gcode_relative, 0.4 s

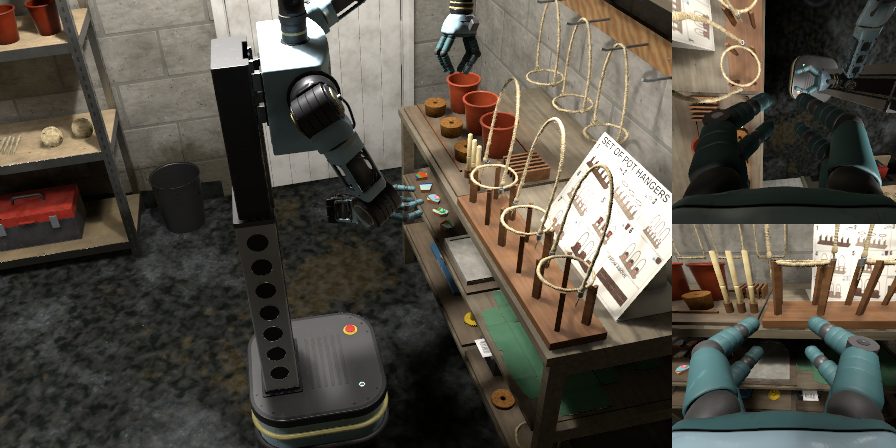R 335 16 817, 99 9 -8, 9 -100 0, 50, tips 19 -33 131, 19 33 131, -19 33 131, -19 -33 131. L 454 56 1188, -13 -25 -96, -98 -11 16, 24, tips 19 20 131, 19 -20 131, -19 -20 131, -19 20 131. Base. Camera -32 -1570 1931, 7 81 -59, 99 -14 -7

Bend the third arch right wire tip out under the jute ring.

T1 G91 G1 X2.9 Y2.3 Z-1.3 A-0.1 B0.2 C0.0 S49.8
T2 G91 G1 X4.7 Y3.6 Z-2.0 A0.1 B0.1 C0.0 S24.3
M100 (base) 81.0 47.2 -4.8
